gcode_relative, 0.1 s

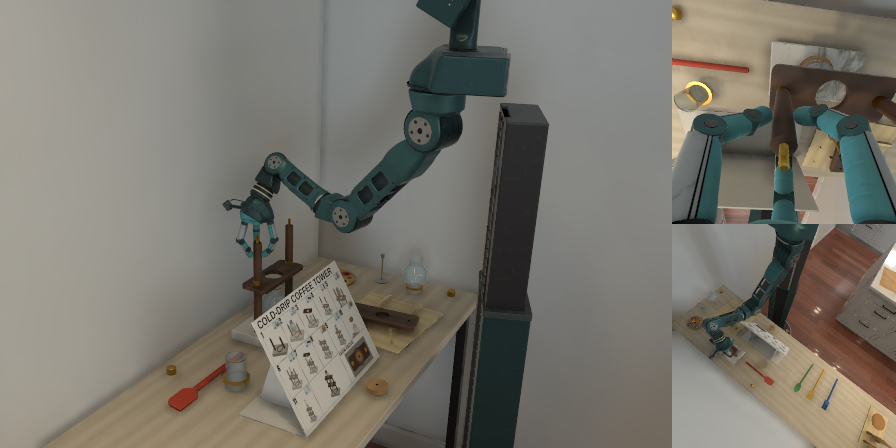R 536 -200 281, 0 -1 -100, -69 -72 1, 26, tips 0 -22 152, 18 10 152, -18 11 152. Base. Camera 82 1689 1094, 12 -93 -35, -99 -14 3

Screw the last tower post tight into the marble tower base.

G91 G1 X-0.5 Y-0.1 Z0.2 A0.0 B-0.1 C2.4 S3.9
M100 (thumb) 0.0 10.7 -5.6
M100 (index) -12.4 -7.7 -8.3
M100 (middle) 11.5 -6.7 -8.4
